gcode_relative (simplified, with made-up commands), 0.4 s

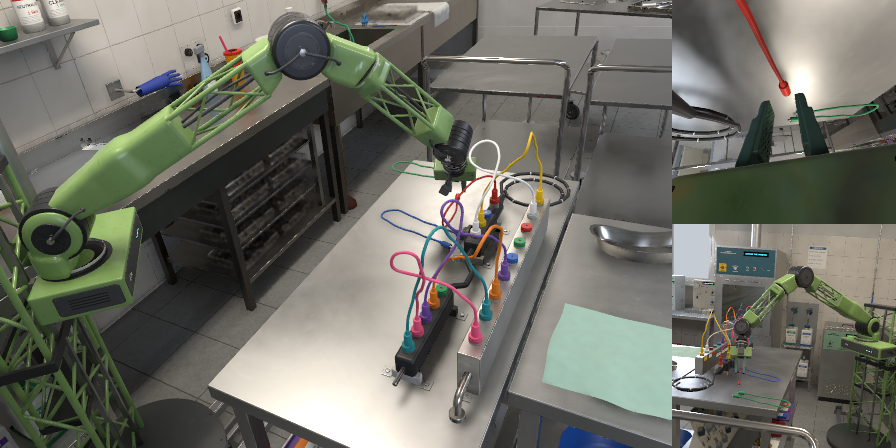R 1095 70 53, 26 44 -86, -86 50 0, 28. Base. Camera 510 -1183 829, 14 84 -53, 96 -24 -12

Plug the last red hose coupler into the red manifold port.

G91 G1 X6.0 Y11.2 Z-19.4 A2.1 B-1.1 C0.6 S28.3
